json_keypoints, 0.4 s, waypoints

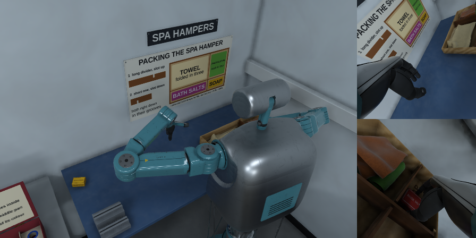R 383 -477 31, 0 0 -100, 17 -98 0, 34, tips 15 13 124, 15 80 125, 6 44 71. L 367 259 333, -1 0 -100, -93 36 1, 30, tips 15 -24 124, 21 -69 125, 4 -69 125. Base. Camera -571 654 1200, 72 -34 -60, -41 -91 2
{"right": {"points": [383.4, -476.6, 151.4, 378.4, -450.2, 31.3, 387.8, -503.7, 31.4], "thumb": [15.4, 12.8, 124.3], "index": [15.1, 80.2, 125.1], "middle": [6.2, 44.0, 70.8]}, "left": {"points": [368.1, 259.6, 453.5, 343.9, 268.3, 333.6, 390.7, 250.3, 333.3], "thumb": [15.4, -24.1, 123.9], "index": [20.7, -69.0, 124.9], "middle": [3.9, -69.3, 125.2]}, "base": [0.0, 0.0, 0.000]}

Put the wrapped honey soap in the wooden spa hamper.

{"right": {"points": [383.3, -476.5, 247.9, 378.3, -450.2, 127.8, 387.7, -503.5, 128.0], "thumb": [15.5, 13.0, 124.3], "index": [15.1, 79.7, 125.1], "middle": [6.1, 43.3, 73.5]}, "left": {"points": [368.1, 259.6, 453.5, 343.7, 268.3, 333.6, 390.7, 250.3, 333.3], "thumb": [15.3, -23.1, 124.4], "middle": [4.0, -68.6, 124.9]}}
